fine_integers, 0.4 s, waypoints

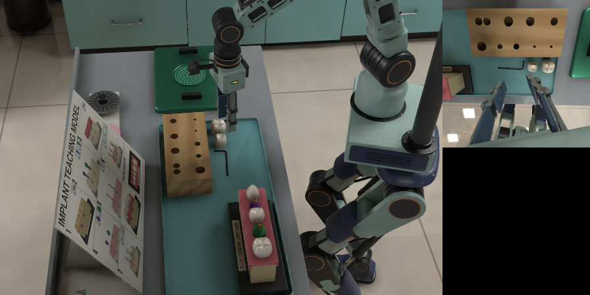R 412 186 152, 0 1 -100, 55 -84 -1, 49. Camera 155 1427 1318, 15 -69 -71, -98 -21 0
41205,18565,15246,-30015,-8947,-85,4853

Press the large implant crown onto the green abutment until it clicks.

45653,8630,7026,-31279,-3367,-126,4852
